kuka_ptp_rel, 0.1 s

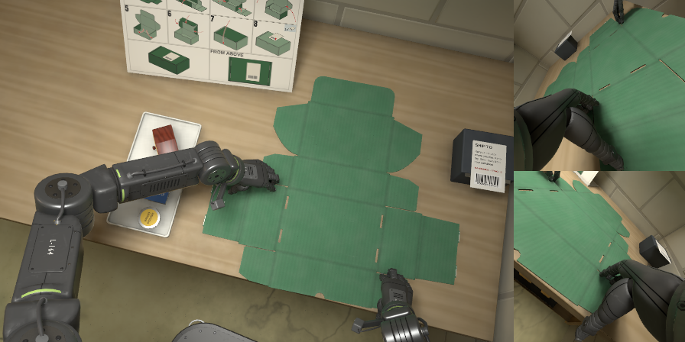R joints -8 46 -25 113 20 -54 31, 398 -253 837, -7 -1 -100, 99 15 -7, 81, tips 13 -10 103, 18 89 104, 2 96 103, -11 90 102, -24 88 86. L joints 53 33 -84 76 75 -37 -23, 524 102 837, -3 6 -100, -49 87 7, 81, tips 13 10 103, 18 -89 104, 1 -92 104, -11 -90 102, -24 -88 86. Torso joints 843. Base. Camera 194 -38 2043, 30 12 -95, 37 -93 0

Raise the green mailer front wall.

R: PTP_REL {A1 -0.97, A2 0.96, A3 0.07, A4 0.78, A5 0.21, A6 0.60, A7 -0.29}
L: PTP_REL {A1 -0.71, A2 1.42, A3 -0.24, A4 2.93, A5 -3.20, A6 0.37, A7 4.03}
